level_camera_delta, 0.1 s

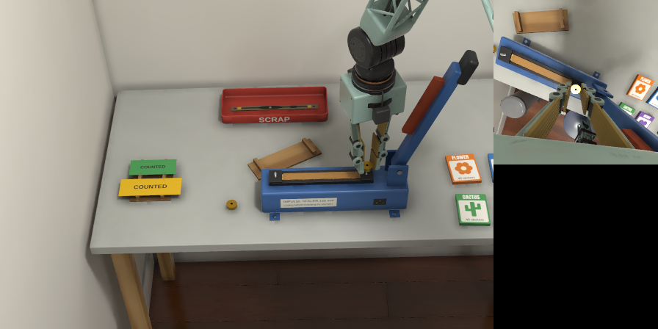R 202 1356 1298, 0 100 1, 96 0 28, 25. Base. Camera 1486, -4 72 69, 100 5 0

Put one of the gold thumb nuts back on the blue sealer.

R500506500500500500494 B500500500
